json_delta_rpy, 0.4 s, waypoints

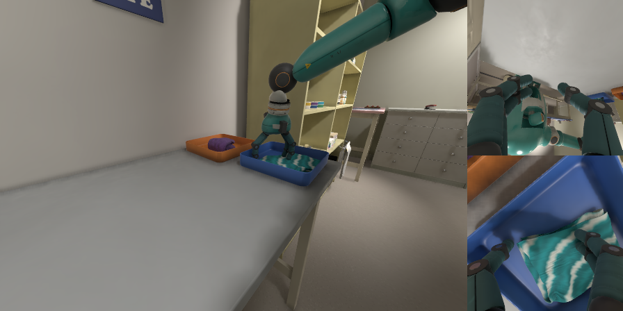R 415 -505 22, 13 -13 -98, -52 -85 5, 98, tips 0 -59 145, 12 54 147, -12 58 147. L 556 249 199, -48 -35 -80, 61 -80 -2, 40, tips 0 29 145, 12 -28 147, -12 -29 147. Base. Head -46 20. Camera 167 -67 203, 65 -68 -34, -72 -70 0

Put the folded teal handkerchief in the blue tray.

{"right": {"position": {"x": -0.3, "y": -0.2, "z": 20.9}, "rotation": {"roll": 0.0, "pitch": 0.2, "yaw": 0.0}, "grip": 0.79, "thumb": {"thumb_x": 0.0, "thumb_y": 1.0, "thumb_z": 1.1}, "index": {"index_x": 0.0, "index_y": 3.0, "index_z": 0.0}, "middle": {"middle_x": 0.0, "middle_y": -0.4, "middle_z": 0.1}}, "left": {"position": {"x": 0.5, "y": -1.1, "z": -1.1}, "rotation": {"roll": -0.1, "pitch": 0.3, "yaw": 0.1}, "thumb": {"thumb_x": 0.0, "thumb_y": 0.1, "thumb_z": -0.1}, "index": {"index_x": 0.0, "index_y": -0.6, "index_z": 0.1}, "middle": {"middle_x": 0.0, "middle_y": 0.2, "middle_z": -0.1}}, "base": {"forward": 0.1, "left": -0.3, "turn_left": 0.0}}
